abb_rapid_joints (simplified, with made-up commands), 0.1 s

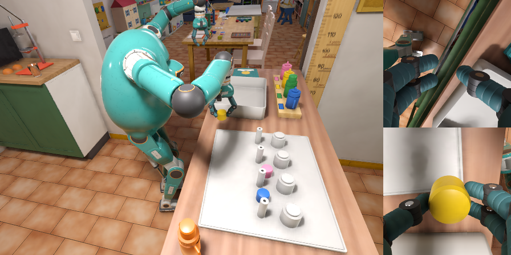R joints 62 82 -46 132 -88 91 85, 339 -272 958, 1 0 -100, -93 36 -1, 32, tips 0 -24 145, 12 25 147, -12 25 146. L joints 69 94 -32 123 -67 105 57, 333 329 1097, -1 0 -100, 100 8 -1, 19, tips 0 19 145, 12 -17 147, -12 -17 147. Torso joints 476. Base. Camera 154 -1024 1475, 5 79 -61, 99 -11 -6
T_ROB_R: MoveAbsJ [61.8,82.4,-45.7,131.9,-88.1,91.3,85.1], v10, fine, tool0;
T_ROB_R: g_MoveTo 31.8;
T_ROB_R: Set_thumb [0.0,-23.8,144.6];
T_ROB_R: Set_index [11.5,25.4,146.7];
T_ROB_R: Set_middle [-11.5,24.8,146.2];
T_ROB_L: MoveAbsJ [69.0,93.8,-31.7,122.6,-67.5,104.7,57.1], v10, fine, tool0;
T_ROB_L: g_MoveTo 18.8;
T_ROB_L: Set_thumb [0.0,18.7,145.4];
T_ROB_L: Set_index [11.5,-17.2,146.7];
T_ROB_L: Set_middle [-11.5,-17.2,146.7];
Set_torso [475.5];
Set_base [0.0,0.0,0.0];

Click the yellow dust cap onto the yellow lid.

T_ROB_R: MoveAbsJ [61.9,82.2,-45.8,131.8,-88.2,91.4,85.1], v10, fine, tool0;
T_ROB_R: g_MoveTo 16.9;
T_ROB_R: Set_thumb [0.0,11.4,126.0];
T_ROB_R: Set_index [11.5,-6.5,133.7];
T_ROB_R: Set_middle [-11.5,-5.2,134.2];
T_ROB_L: MoveAbsJ [69.0,93.9,-31.7,122.5,-67.5,104.7,57.0], v10, fine, tool0;
T_ROB_L: g_MoveTo 18.4;
T_ROB_L: Set_thumb [0.0,18.8,145.4];
T_ROB_L: Set_index [11.5,-17.3,146.7];
T_ROB_L: Set_middle [-11.5,-16.4,146.8];
Set_base [0.6,0.6,0.2];
